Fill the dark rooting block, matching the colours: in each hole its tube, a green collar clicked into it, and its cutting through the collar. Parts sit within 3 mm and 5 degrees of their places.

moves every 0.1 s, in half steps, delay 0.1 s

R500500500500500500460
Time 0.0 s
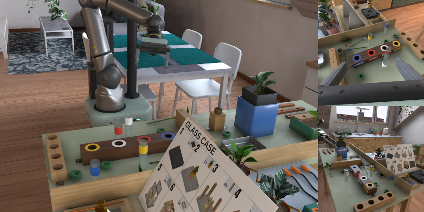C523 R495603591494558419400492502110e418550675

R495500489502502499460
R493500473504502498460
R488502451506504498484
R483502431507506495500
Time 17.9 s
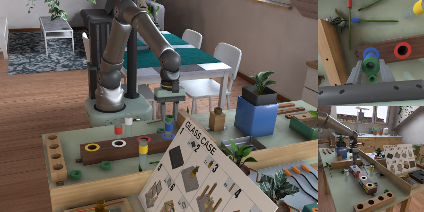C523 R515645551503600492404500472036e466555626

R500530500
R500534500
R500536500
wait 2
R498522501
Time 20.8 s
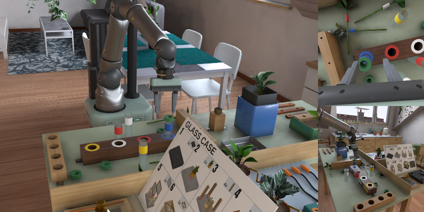C523 R509635546503597476402498481054e461552633

R442506407451524496500
R445520412451522496500
R455534432459518495500
R470542452468514496500
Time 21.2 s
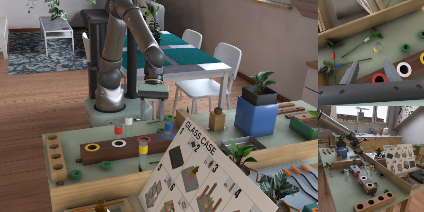C523 R496636526498582443400497499054e461551634

R482536471480510498500
R492526486488506498500
R496514495
R500506500498500501500
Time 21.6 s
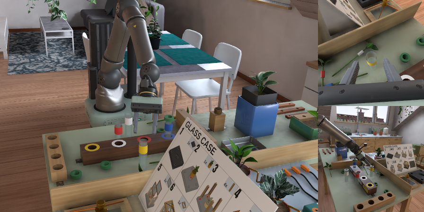C523 R492643519495571430400500507054e468554632

hold
hold
R499514487
R498530475e529518475
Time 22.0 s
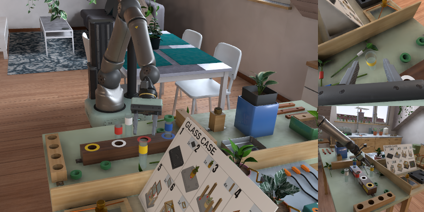C523 R492644519495571429400500507054e469554632

R498538468e535522470
R499536470
R498530475
R499524481
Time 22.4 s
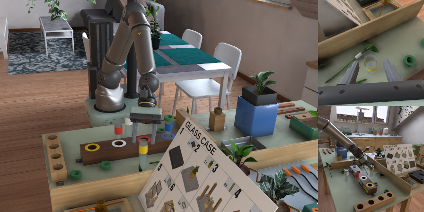C523 R491651513495571429400500507054e476558626

hold
hold
R500500500
hold
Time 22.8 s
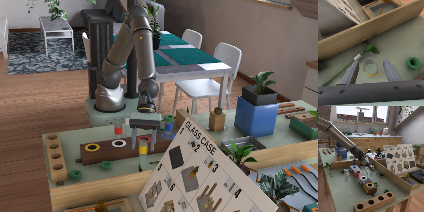C523 R491655510495571429400500507054e478560624

R500500500500500500471
hold
hold
hold
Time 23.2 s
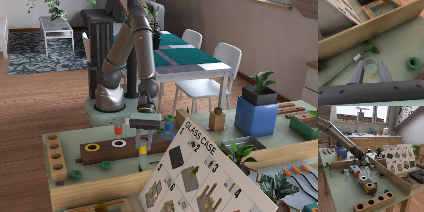C523 R491655510495571429400500507029e478561623

hold
R500500500500500500495
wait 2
R500482500
R498462501
R492438506
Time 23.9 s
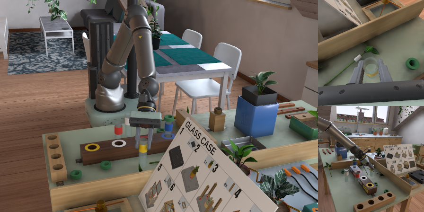C523 R491652510495571429400500507029e477560624

R481426512
R460428525500502500500
R441440535500504500500
R427460543500506500500
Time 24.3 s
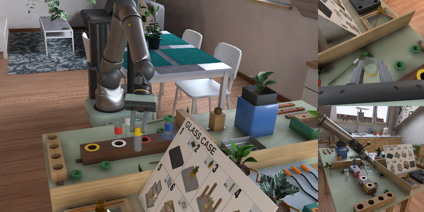C523 R484637514494571429400500508029e465553630

R420478548
R418490549500504500500
R416496549500506500500
R418504549
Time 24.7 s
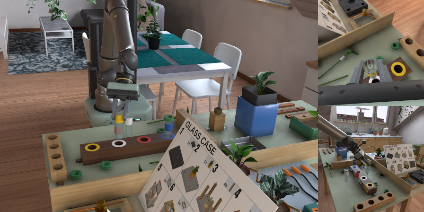C523 R467632525492570429401500512029e452548642

R420508548503504501500
R431514541
R448520532500504500500
R465520521
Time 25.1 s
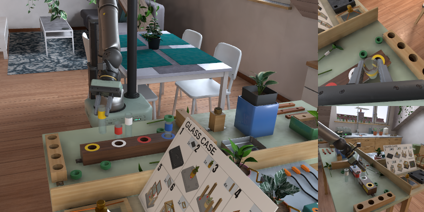C523 R450634535490571430401500514029e443546651

R481518512
R493512505
hold
hold
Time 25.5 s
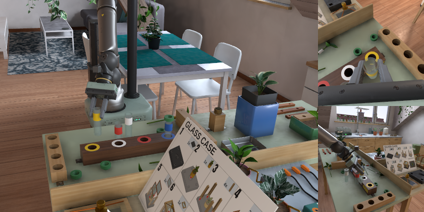C523 R446638537489571430401500515029e442546653

hold
R497502482
R493504462
R491508445
R490508439
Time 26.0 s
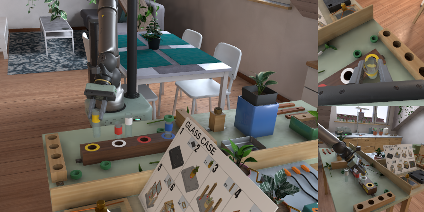C523 R446638533489571430401500516029e444547649

R491512447
R494516464
R495518483
R500524494
